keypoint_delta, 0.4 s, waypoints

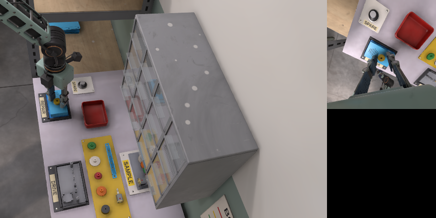R -143 1001 661, 0 100 1, 88 0 -48, 34. Base. Camera 1059, 19 81 55, 97 -22 0

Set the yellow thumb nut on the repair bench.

R499500500540501493462501508 B500500500
